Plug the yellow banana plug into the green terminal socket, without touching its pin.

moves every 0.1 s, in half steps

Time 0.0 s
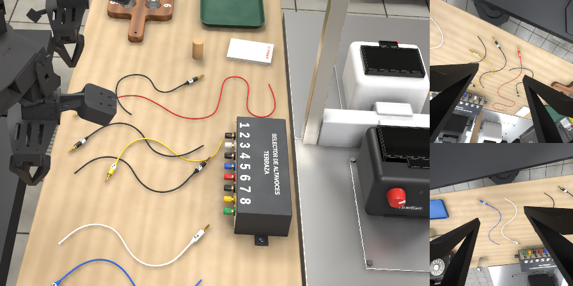C545 R446688422499600499497501600066 L449688491499600501497499600066

R498482498504500498500 L500488502498500496460
L504496498498508496500
L514510489498518494500
L523526481498532492500
L531542473500540490500
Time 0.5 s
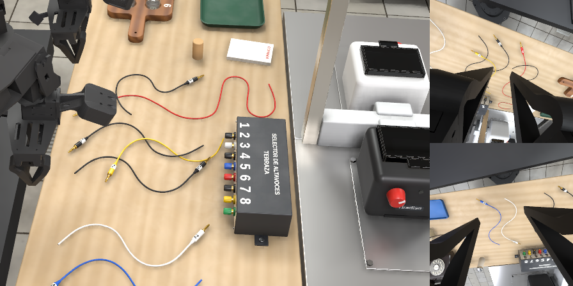C545 R446688422499600499497501600066 L451690490502600500507500600026

L533550469500546490500
L531552469498548488500
L531552469496550488500
L533550471496550488500
L533546471494550488500
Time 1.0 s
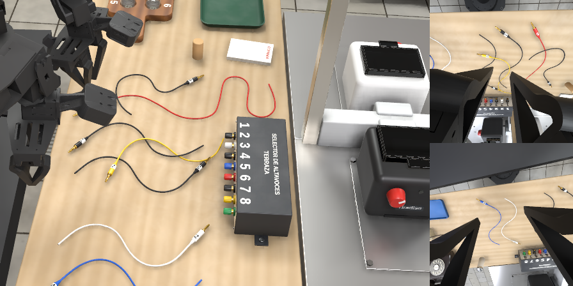C545 R446688422499600499497501600066 L457700484508600497540500592026

L531544471494548490500
L529542475492548490500
L527540477490548490500
L525538477490548490500
L525538477488548492500
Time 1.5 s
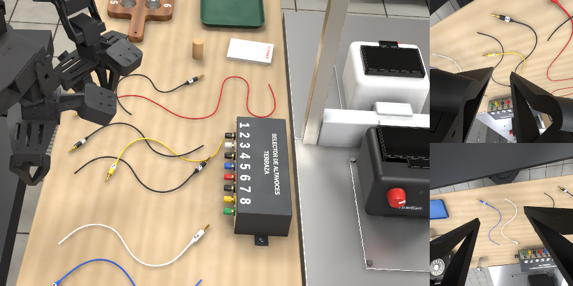C545 R446688422499600499497501600066 L462709479512599488568501573026

L523538477488546492500
L521540477488546492500
L519538479488546492500
L517538479488548494500
L517538481486548495500
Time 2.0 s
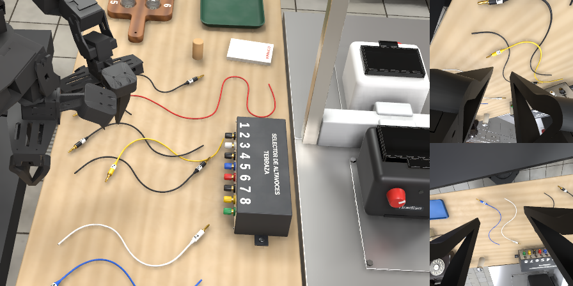C545 R446688422499600499497501600066 L466716475511597479587501549026

L515538481486548497500
L513536483484546497500
L511534484484546497500
L511530484484546499500
L509528484484546499500
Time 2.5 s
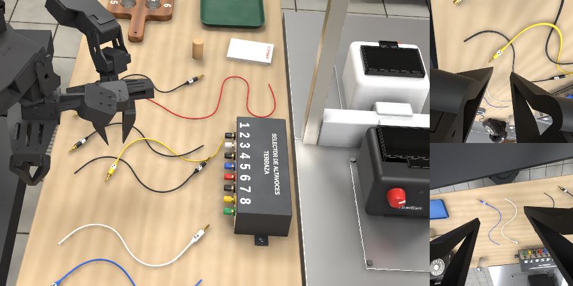C545 R446688422499600499497501600066 L468724471502594467599503513026

L507528484484546501500
L505524484484546499500
L505520486484544501500
L505512486486542501500
L506506488488534500500
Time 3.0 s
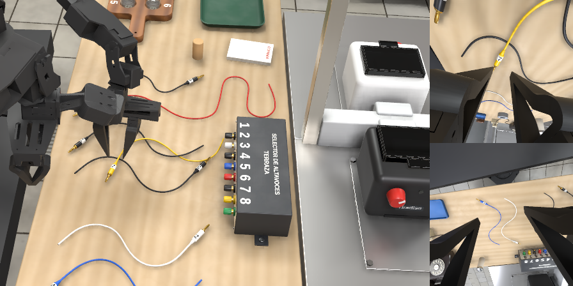C545 R446688422499600499497501600066 L468731469489591460598503481026

L506502490490526500500
L506498492492516500500
hold
L506490496494504498500
hold
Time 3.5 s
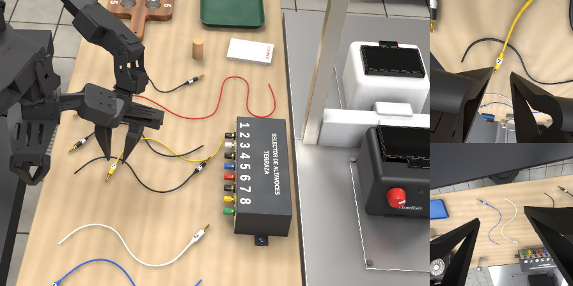C545 R446688422499600499497501600066 L468732469484590459596504472026

L504486496
hold
L504488496
L504488496498500498500
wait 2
L500486496494502496500
L494484498488506492500
L488500500486508493500
L486520503490506494500
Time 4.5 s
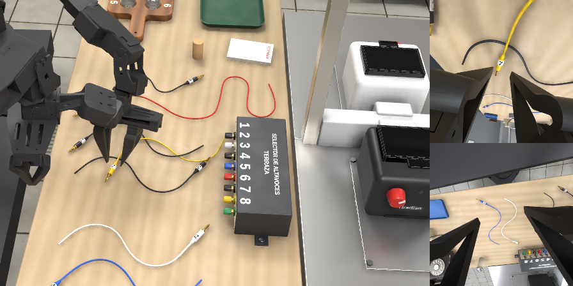C545 R446688422500600499497501600066 L467734469483589457595503469026

L490522502
L496514500494500496500
L500506498
hold
hold
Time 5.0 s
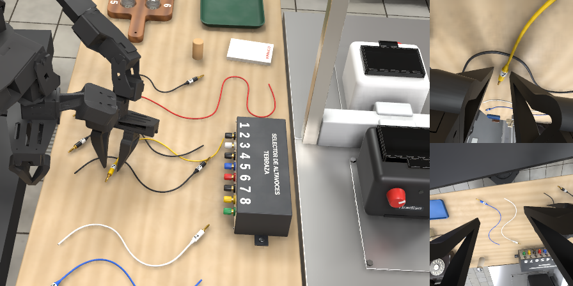C545 R446688422500600499497501600066 L465738469484588454595500468025

L500500498500500498475
L500502498
L498502498500502500500
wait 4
L504480492498492498500
L507460486498482498500
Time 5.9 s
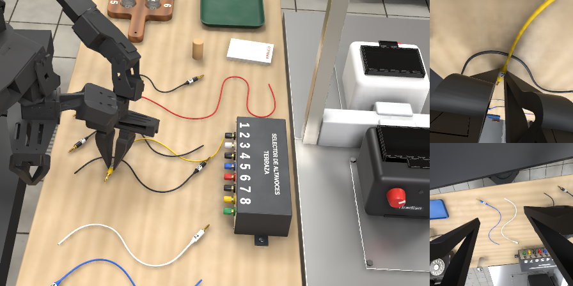C545 R446688422500600499497501600066 L466738469484588454595500468008

L517446475500470502500
L525436465502462506500
L532432457500458510500
L532442455501456516500
L532458455501456520500
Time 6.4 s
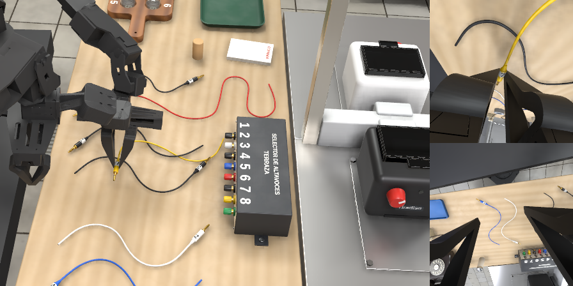C545 R446688422500600499497501600066 L469731464489588454599509493008

L534470457501456522500
L536474457499456522500
L536476459497456522500
L539476460493454522500
L539476460491454520500
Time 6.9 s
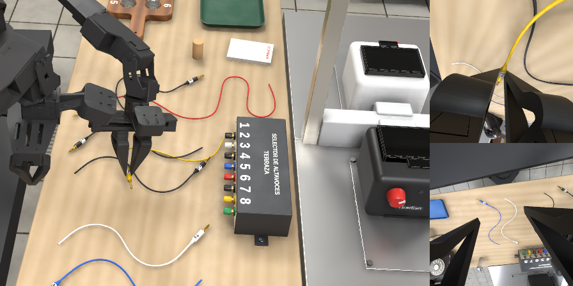C545 R446688422500600499497501600066 L475729457489587451594526524008

L541476462491454520500
L543478462489454518500
L545478462487452519500
L545480462487452517500
L545482464485452517500
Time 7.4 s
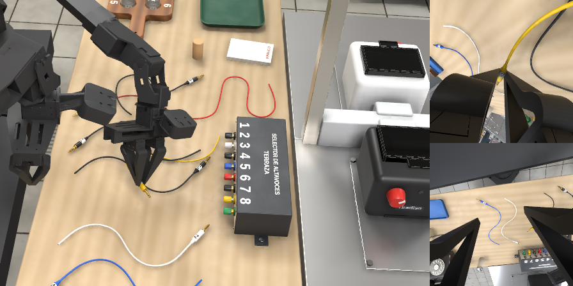C545 R446688422500600499497501600066 L482728451493583444577541550008

L543484466485452515500
L539486468483452515500
L537484469482452513500
L533482471482452511500
L531482473482452509500
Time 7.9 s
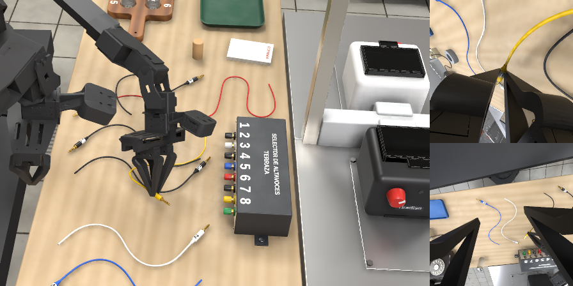C545 R446688422500600499497501600066 L488728446502578437555552566008

L529482475482452509500
L531476475480452507500
L533474477480452503500
L533474477482452501500
L535476479486452497500
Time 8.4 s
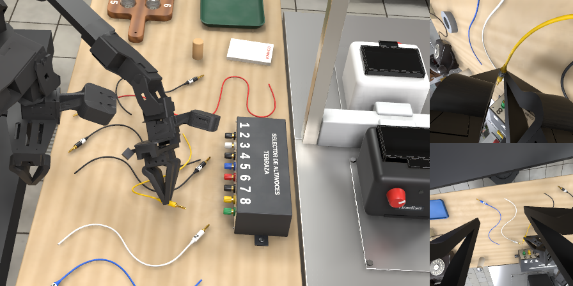C545 R446688422500600499497501600066 L495728442521571433525563574008

L537478483492452494500
L538484487496454494500
L536492489498460494500
L536492489500474494500
L536488491500486494500
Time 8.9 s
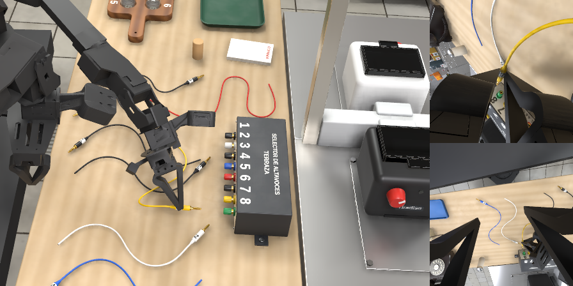C545 R446688422500600499497501600066 L501729440540570441501564577008

L530486493
L524484497
L518482499498498496500
hold
hold
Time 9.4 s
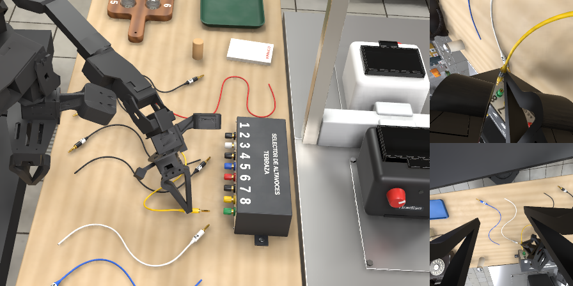C545 R446688422500600499497501600066 L505730440542570442500563577008

hold
L512490506498502496500
L519500513498504494500
L529498515496506492500
L533494515494506490500
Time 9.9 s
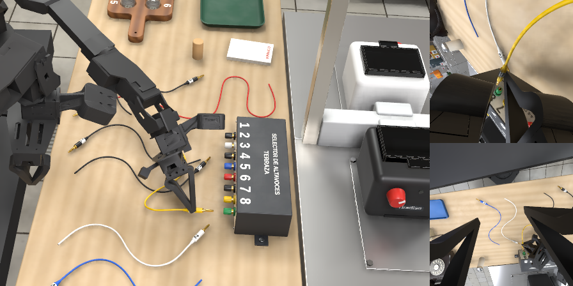C545 R446688422500600499497501600066 L506731441542570441503563577008

L528490511
L522488507496502496500
L514488503
hold
L510480498
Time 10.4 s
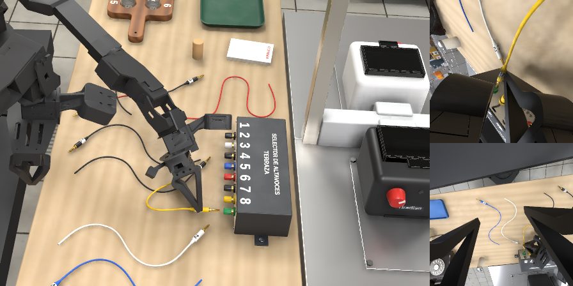C545 R446688422500600499497501600066 L509733443541569440505564577008

hold
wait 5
L512478498
L516478497498498496500
L520478499
L520476501
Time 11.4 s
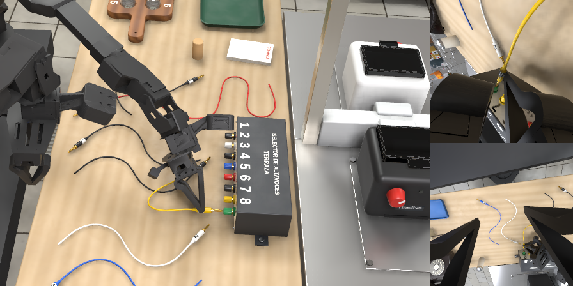C545 R446688422500600499497501600066 L511733443541569441505563577008

L520476503
L522476503
L524476505
L526478505498496496500
hold
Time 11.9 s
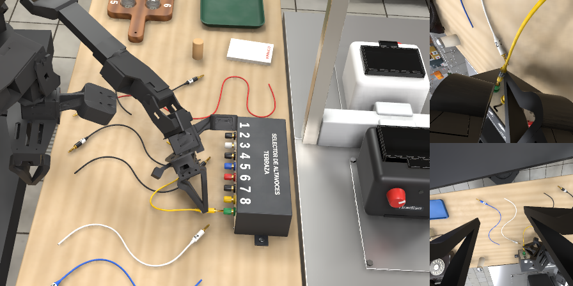C545 R446688422500600499497501600066 L512733442541569440505563577008

hold
hold
hold
L535474517496496494500
L551472526496494492500
L565468538498490490500
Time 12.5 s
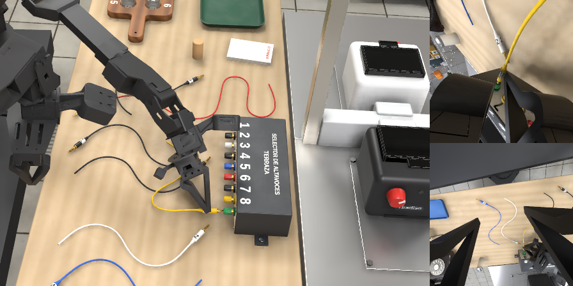C545 R446688422500600499497501600066 L513733442541569440505563577008

L576466545498488488500
L578466549
L580466551
L576466551
hold
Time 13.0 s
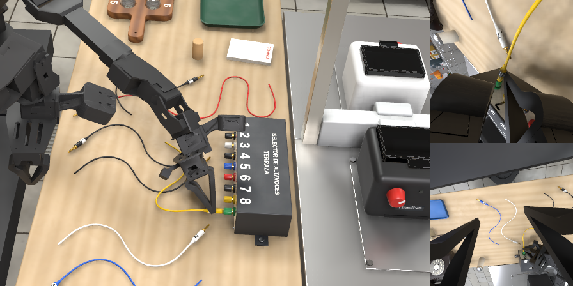C545 R446688422500600499497501600066 L515733442541569441506563578008

R498482498 L504462498496500494500
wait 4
L502464494
L498464490494500494500
hold
hold
L500464492496500494526
L504462496
hold
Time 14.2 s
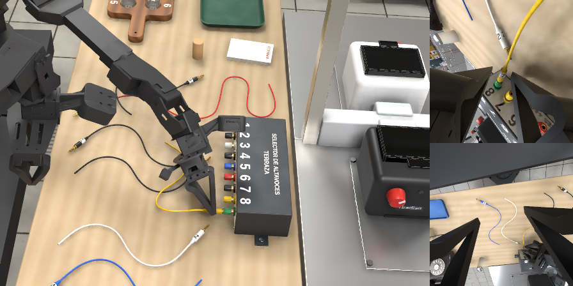C545 R446688422499600499497501600066 L515733442541569441506563578034

L506458498
L504438504494500492500
L500416510492500488500
L493400516
L483382523490498488500
L469370525
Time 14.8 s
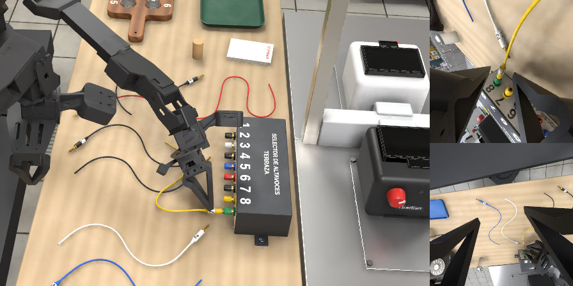C545 R446688422499600499497501600066 L513730444541569441506563578034

L455370530492498492500
L445368528
L439368522
L439378516494502492500
L446390512
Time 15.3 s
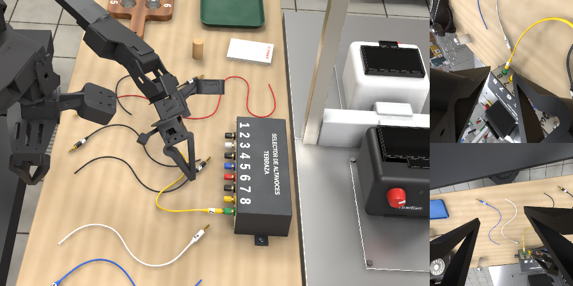C545 R446688422499600499497501600066 L504717449542569441505563577034

L460410510
L476426507
hold
hold
hold
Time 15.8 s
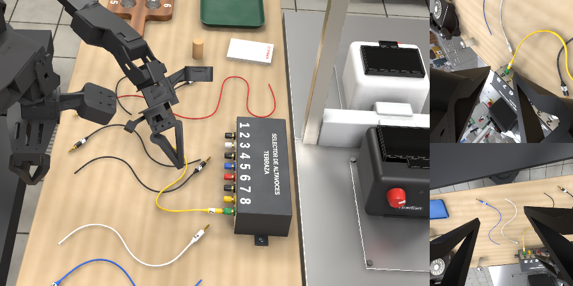C545 R446688422499600499497501600066 L500713450541569441506563577034

hold
hold
hold
hold
hold
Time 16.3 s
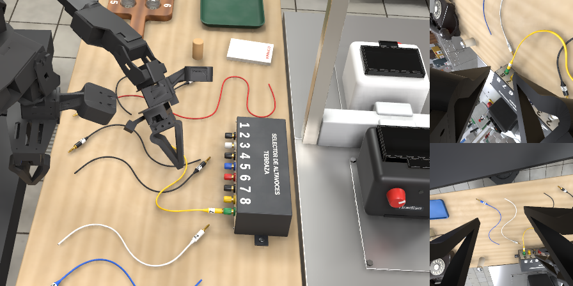C545 R446688422499600499497501600066 L500713450541569441506563578034

hold
hold
hold
hold
hold
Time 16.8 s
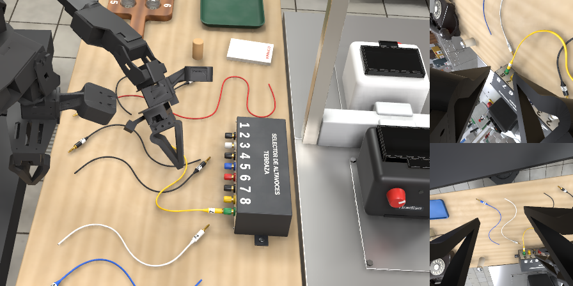C545 R446688422499600499497501600066 L500713450541569441506563578034

done
